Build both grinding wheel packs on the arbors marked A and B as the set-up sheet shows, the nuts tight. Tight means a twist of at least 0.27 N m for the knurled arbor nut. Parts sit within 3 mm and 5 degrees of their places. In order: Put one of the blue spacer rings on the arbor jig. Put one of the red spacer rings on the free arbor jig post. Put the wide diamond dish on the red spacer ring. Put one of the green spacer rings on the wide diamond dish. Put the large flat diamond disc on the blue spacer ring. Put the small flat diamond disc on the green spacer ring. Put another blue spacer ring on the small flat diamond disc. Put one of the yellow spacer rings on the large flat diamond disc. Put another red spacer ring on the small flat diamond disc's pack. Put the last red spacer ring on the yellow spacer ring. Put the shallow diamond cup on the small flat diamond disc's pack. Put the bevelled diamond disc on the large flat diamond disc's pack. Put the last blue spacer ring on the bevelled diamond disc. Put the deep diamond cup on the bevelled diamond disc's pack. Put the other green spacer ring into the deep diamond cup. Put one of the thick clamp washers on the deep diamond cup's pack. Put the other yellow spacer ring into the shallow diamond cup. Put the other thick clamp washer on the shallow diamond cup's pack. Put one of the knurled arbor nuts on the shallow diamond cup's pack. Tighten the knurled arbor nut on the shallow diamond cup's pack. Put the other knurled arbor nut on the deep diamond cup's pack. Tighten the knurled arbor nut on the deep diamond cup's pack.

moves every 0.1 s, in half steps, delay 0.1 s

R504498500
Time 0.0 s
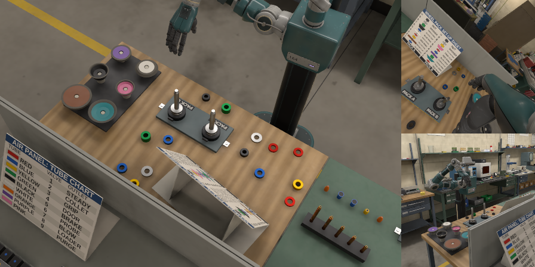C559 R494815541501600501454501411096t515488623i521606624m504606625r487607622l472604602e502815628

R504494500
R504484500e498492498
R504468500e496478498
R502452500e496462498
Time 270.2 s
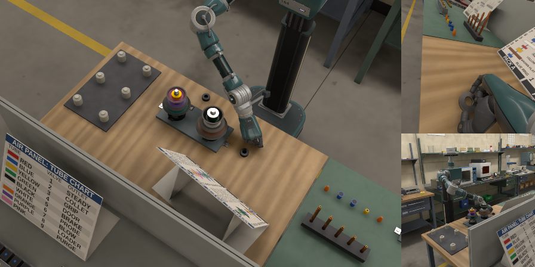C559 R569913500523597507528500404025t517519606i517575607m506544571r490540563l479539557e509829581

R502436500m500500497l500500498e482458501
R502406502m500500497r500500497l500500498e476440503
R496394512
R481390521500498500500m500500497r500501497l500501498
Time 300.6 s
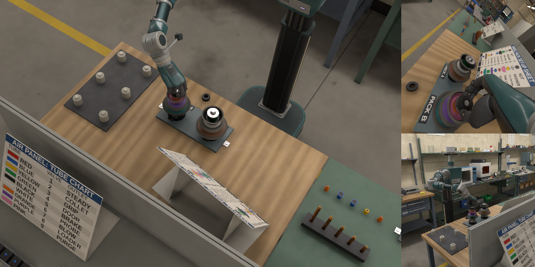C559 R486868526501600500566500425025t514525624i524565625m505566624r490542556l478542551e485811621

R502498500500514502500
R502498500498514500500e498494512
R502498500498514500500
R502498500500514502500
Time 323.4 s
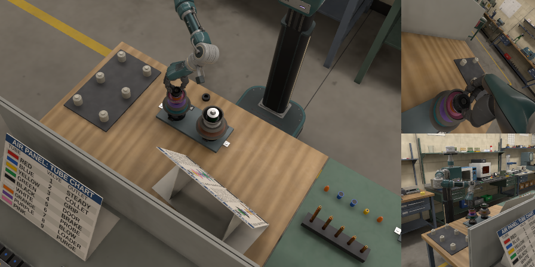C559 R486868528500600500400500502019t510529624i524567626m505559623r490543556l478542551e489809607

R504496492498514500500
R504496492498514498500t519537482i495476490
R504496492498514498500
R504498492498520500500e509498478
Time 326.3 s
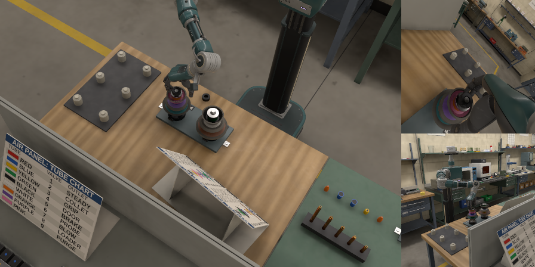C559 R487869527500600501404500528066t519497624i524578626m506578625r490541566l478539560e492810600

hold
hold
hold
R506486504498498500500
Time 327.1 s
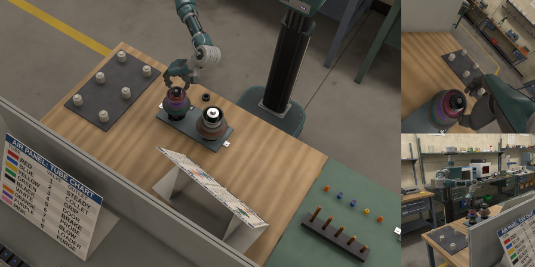C559 R488864531500600500403500525047t516515625i524578626m506578625r490540566l478539560e490808604

R583512585500466500500e480488557
R584518581500464500500e484506556
R578518568500462500500e489510548
R565518546500460500500e493508536
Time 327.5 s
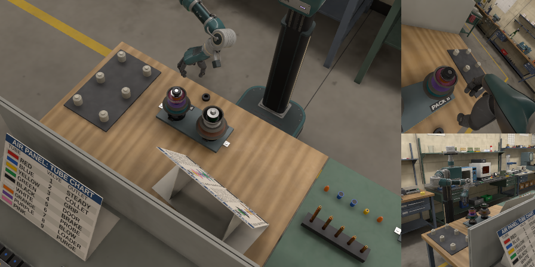C559 R503866547500600499400500503047t516515625i524578626m506578625r490540566l478539560e486806616

R549518522502458500500e495504524
R536522501502458500500e495502518
R526526491502458500500
R520546489500464500500
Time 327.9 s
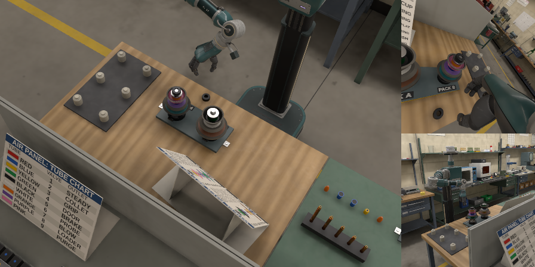C559 R514869552500600499403500475047t516515625i524578626m506578625r490540566l478539560e485807620

R516578491500474500500
R510602494500486500500
R506610498
R502596500498498500500
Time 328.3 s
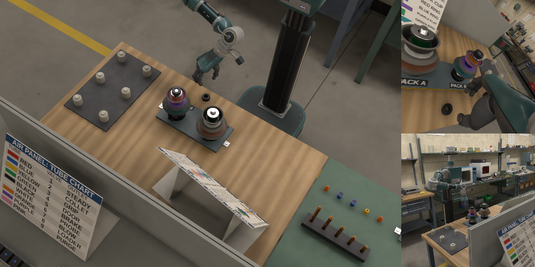C559 R517883550500600500410500456047t516515625i524577626m506578625r490540566l478539560e486813621

R502572502
R502542500
R502518500
hold
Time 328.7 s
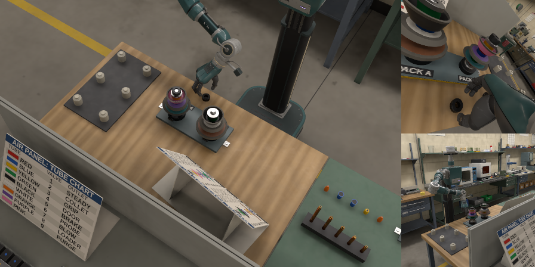C559 R517899550501600499410500456047t516515625i524577626m506578625r490540566l478539560e488821620

hold
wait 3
R504498498
hold
hold
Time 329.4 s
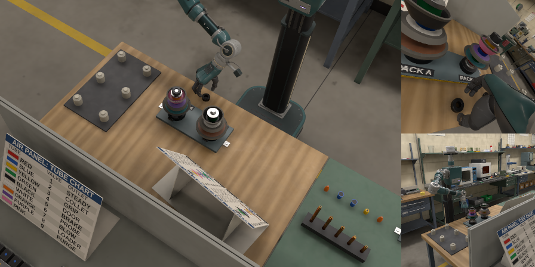C559 R517899550501600499410500456047t516515625i524577626m506578625r490540566l478539560e488822620

hold
R504516500e500518502
R504532498e502524498
R504540498
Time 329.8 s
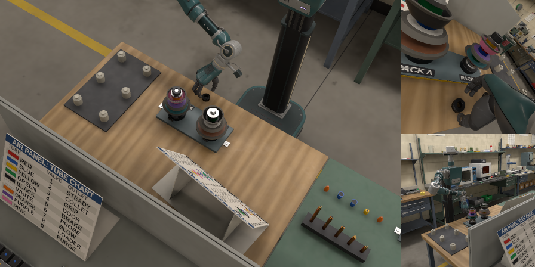C559 R517901550501600499410500456047t516515625i524577626m506578625r490540566l478539560e488823620

R502530498498500500500
R504528500
R504520500
hold
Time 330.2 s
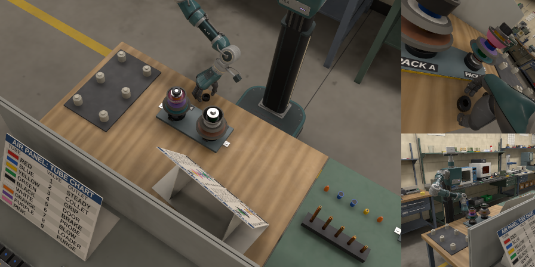C559 R517908549501600498410500456047t516515625i524577626m506578625r490540566l478539560e489827619

R502502502
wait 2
Rt499501500
Rt499503500i500495500m500495500
Rt499504500
Rt499505500i500494500m500495500
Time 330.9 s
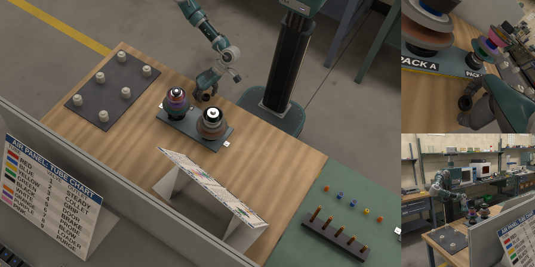C559 R517908550501600498410500456046t516516625i524576626m506577625r490540566l478539560e489828619

Ri500494500m500495500
Rt500505500i500494500m500495500
Rt500506500i500494500m500495500
Rt500506500i500499500m500495500
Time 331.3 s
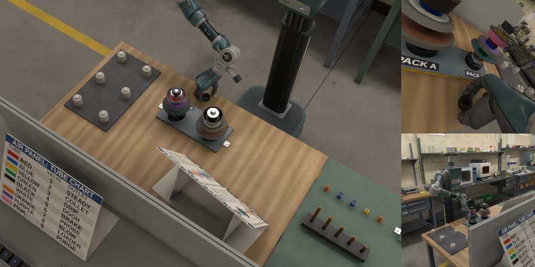C559 R517908550501600498410500456036t515518625i524569626m506570625r490540566l478539560e489828619

Rt500507500m500495500
Rt500507500m500495500
Rt500505499i500497499m500498499
Rt500512497i499493499m500496498r500500498l501501499
Rt501518495i499491498m500493496r500500497l501500497
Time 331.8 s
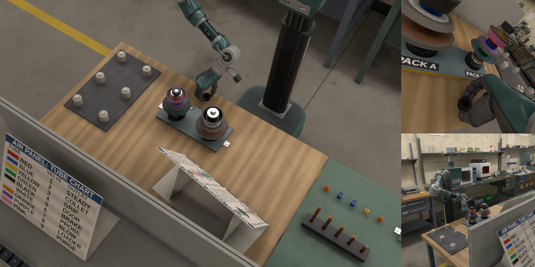C559 R517908550501600498410500456030t515522625i524567626m506565626r490540566l478539560e489827619

R502492500500498500500t501520495i499492498m500491497r500500497l501500497
R506472496500494500500t501520495i499491498m500491497r500500497l501500497
R510452490500484502500r500500497l501500497
R518440485500474502500r500500497e488462504
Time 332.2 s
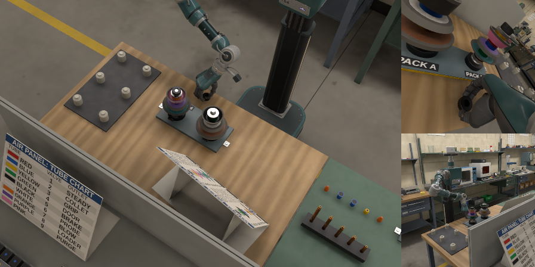C559 R517906549502600499411501454027t515523624i524565625m506565625r490540563l479539556e489827620

R521434481500466502500i499491497r500500497l500500498e488454504
R523432479500464500500
R521432477502462500500t502519495r500501497l500501498
R519434473500462500500
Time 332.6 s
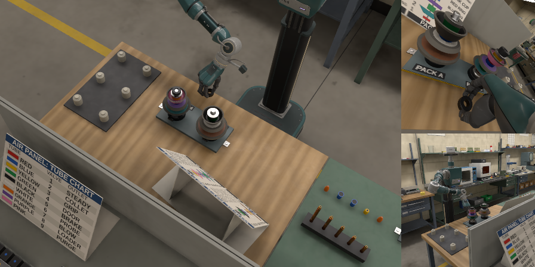C559 R521894546501600499423500437026t515523624i524565625m507565626r490540559l479539554e486819620

R515432464500462500500
R511432458500462500500r499501499l500501499e494454500
R502432446500462500500e496448492
R494434434500462500500
